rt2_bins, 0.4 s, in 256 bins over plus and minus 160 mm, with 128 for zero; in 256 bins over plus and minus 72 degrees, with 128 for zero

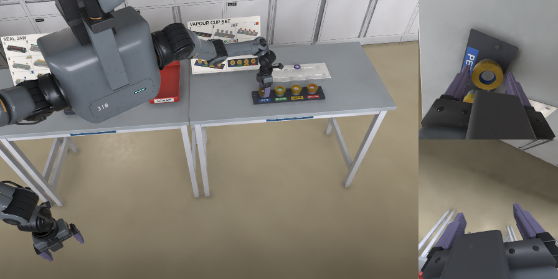R 322 -382 259, 0 0 -100, 0 -100 0, 94. L -67 761 49, 0 -1 -100, -94 34 0, 68. Base. Camera 949 -142 1265, -57 30 -77, 53 84 -6

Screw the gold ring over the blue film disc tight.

0 128 128 128 128 128 128 0 128 128 141 128 128 128 71 128 128 128
